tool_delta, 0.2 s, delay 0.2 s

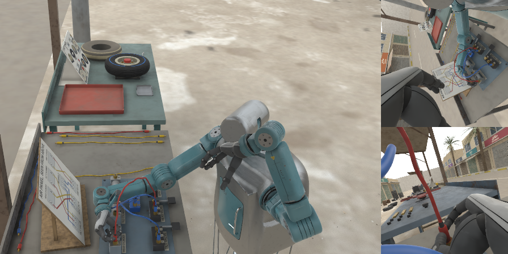R -204 1241 1278, 71 44 -55, -51 -21 -83, 1, tips 20 35 105, 19 57 107, 7 45 63. L 121 761 1069, -52 81 -28, 39 -6 -92, 96, tips 15 12 123, 21 -106 124, 4 -106 125. Base. Camera 2153, 3 49 87, 100 -7 0

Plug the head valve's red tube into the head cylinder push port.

R501498487500501501503t501497500i500501500m500500500 L499499501500500500500 B500500500
